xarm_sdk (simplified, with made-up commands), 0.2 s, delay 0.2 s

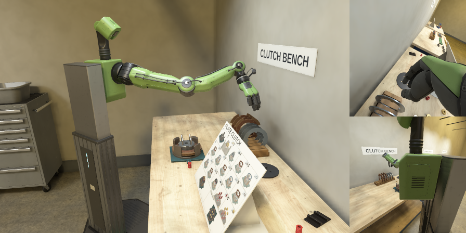R 355 -791 260, 15 -14 -98, -69 -72 0, 13, tips 15 33 125, 24 61 125, 6 60 126, -10 40 66. Base. Camera -865 -1264 646, 73 61 -32, 63 -78 -5
arm.set_servo_cartesian([355.4, -791.0, 260.2, -179.9, -12.0, -43.9])
arm.set_gripper_position(114)
arm.move_thumb(15.2, 32.7, 124.7)
arm.move_index(23.7, 60.7, 125.1)
arm.move_middle(5.9, 60.4, 125.5)
arm.move_ring(-9.9, 40.0, 65.7)
base.move(0.0, 0.0, 0.0)

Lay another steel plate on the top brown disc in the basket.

arm.set_servo_cartesian([355.2, -791.4, 217.1, -179.9, -12.2, -43.8])
arm.set_gripper_position(119)
arm.move_thumb(15.2, 32.5, 124.7)
arm.move_middle(6.0, 60.4, 124.7)
arm.move_ring(-9.9, 40.7, 65.6)
base.move(-0.1, 0.0, 0.0)
